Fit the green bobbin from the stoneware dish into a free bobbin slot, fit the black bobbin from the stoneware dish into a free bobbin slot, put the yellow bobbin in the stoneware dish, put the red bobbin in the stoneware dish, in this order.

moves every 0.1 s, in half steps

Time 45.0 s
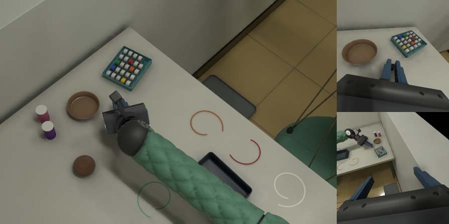C560 R549706530438564455437493577110e644778574 L484775415476557579596500529011e601739300

L504456501500502500500
L511456515500510500500
L520468534500520500500
L527478551500530500500
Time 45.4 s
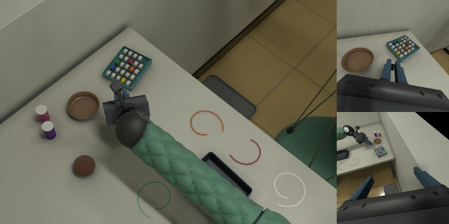C560 R549706530438564456437493577110e645778574 L486768418480557580597500524011e598737301

L529482561500536500500
L532486563500538500500
L533488562500538500500
L535490563500538500500e457492566
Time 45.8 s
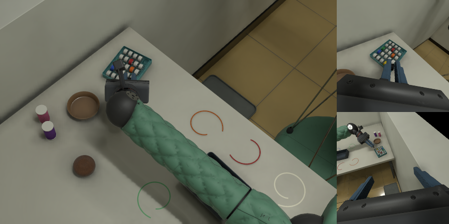C560 R549706530438565455437493577110e644778574 L492765433505557582600500494011e591737312

L532496563500538500500
L532500560500538500500
L532502560500538500500
L530504559500536500500
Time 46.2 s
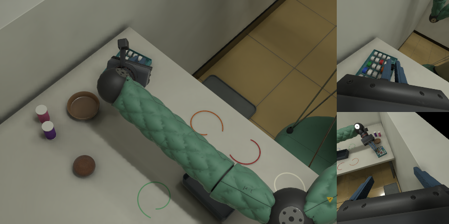C560 R549706530438565456437493577110e645778574 L499765447528557577594500466011e583735326

L530506556500536500500
L519508533499522501500
L509508511
L504504498500500500500
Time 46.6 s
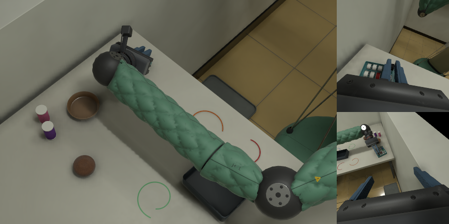C560 R549706530438564455437493577110e644778574 L503768455541558571587500450011e579735336

R503496497
hold
L503498500
hold
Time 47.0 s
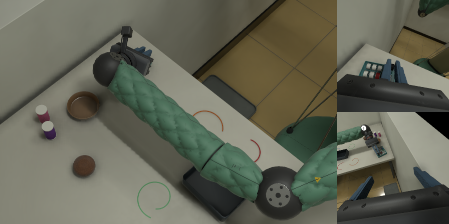C560 R549706530438565456437493577110e645778574 L503768455541557571587500450011e579735336

R504496498
hold
hold
hold
L503500497
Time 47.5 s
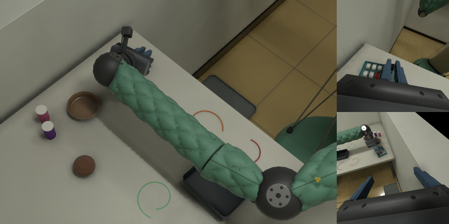C560 R549706530438564455437493577110e645778574 L503768455541557571587500451011e579735336

L501504496
L501506496
L501506499
L503506500
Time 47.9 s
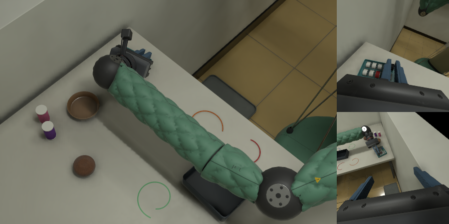C560 R549706530438564455437493577110e645778574 L503770455541557571587500451011e580736336

L503506500
L503506497
L503504497
L501504499
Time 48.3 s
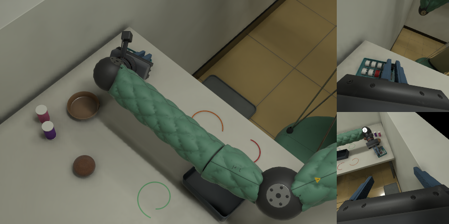C560 R549706530438564455437493577110e645778574 L503772454541557571587500451011e580737337

L503504500
L503502500
L503502497
L503502497e494496510
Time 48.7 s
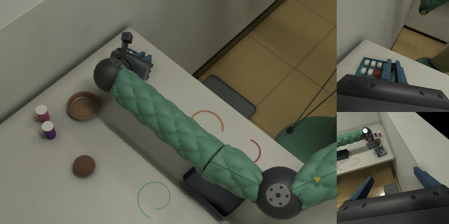C560 R549706530438564455437493577110e645778574 L503774455541557571587500451011e580737337

hold
L501496499
hold
hold
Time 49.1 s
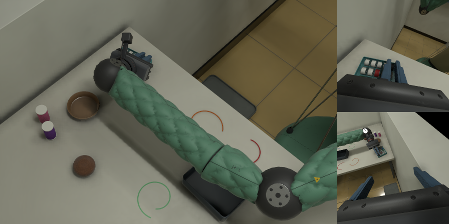C560 R549706530438564455437493577110e644778574 L503774454541557571587500451011e580737337

hold
L501496499500500500504
hold
hold
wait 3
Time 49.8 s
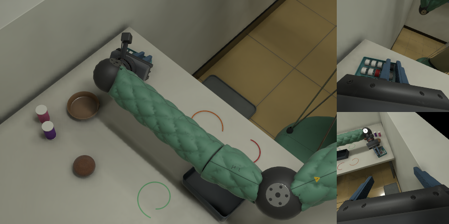C560 R549706530438564455437493577110e644778574 L503774454541557571587500451015e580737337

L500480494
L492464485499500501503
L469470459496500504500
L450488436493500505500
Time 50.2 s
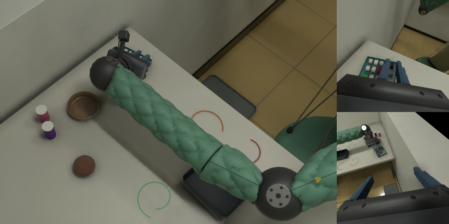C560 R549706530438564455437493577110e644778574 L500769450540559570587500451018e579733335

L440500426490500505500
L446508431490500505500
L468514455e485480516
L489512482499500501496
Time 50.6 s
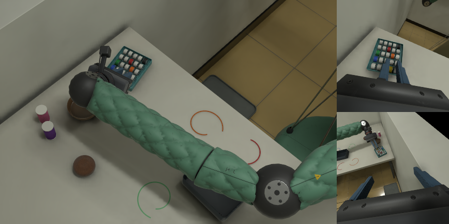C560 R549706530438565456437493577110e644778574 L488771437538564567587500451018e576728335

L500508494
L503506500
L503502500
hold
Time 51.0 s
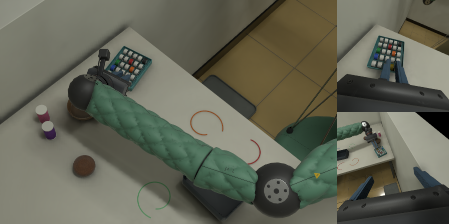C560 R549706530438564455437493577110e644778574 L488773436538564567587500451014e576728335

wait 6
L503496500
hold
hold
hold
L503498500
L503500500
L503502500
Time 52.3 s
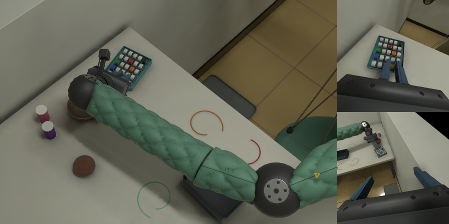C560 R549706530438564455437493577110e644778574 L488774437538564567587500451014e576728336

L503502497
L503502497
L503502497
L504504498499500501500
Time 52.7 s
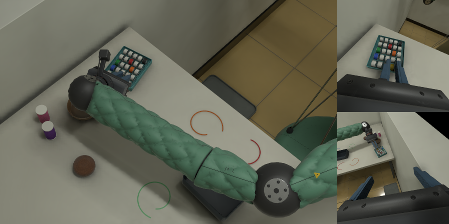C560 R549706530438564455437493577110e644778574 L488774437538564567587500451014e576729336

hold
hold
hold
L503504497500500500496
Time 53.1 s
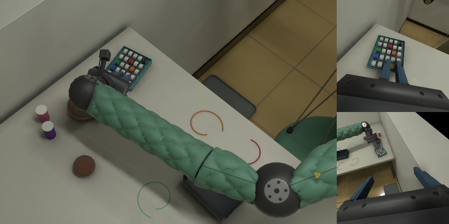C560 R549706530438564455437493577110e644778574 L488774437538564567587500451014e576729336

hold
hold
L503504500497500500497
hold
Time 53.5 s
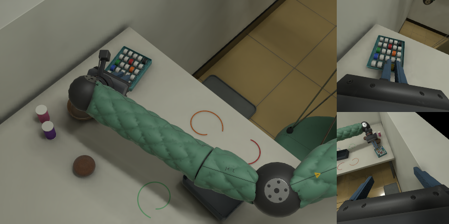C560 R549706530438564455437493577110e644778574 L488774437538564567587500450011e576729336

hold
hold
L503504497
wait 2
L504492498
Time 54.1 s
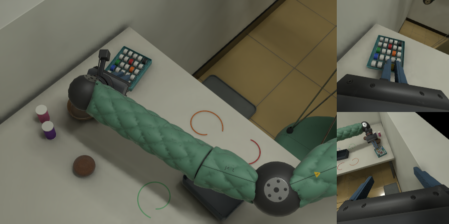C560 R549706530438564455437493577110e644778574 L488774437538564567587500450011e576729336

L504482498
L501472499
L503468497
L500468494
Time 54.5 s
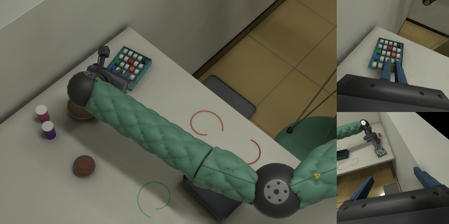C560 R549706530438565455437493577110e644778574 L488771437538565566587500451011e576727334

L492472491501498501500
L478478483503484500500
L464484474503470500500
L457488464503464500500
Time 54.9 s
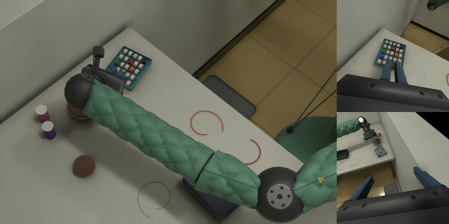C560 R549706530438564455437493577110e644778574 L483766433530564571592500461011e577726331

R503496497 L454490462503462500500e507500480
L452492463503464500500e506498484
L450494460503464500500e505500488
L451500465503464500500
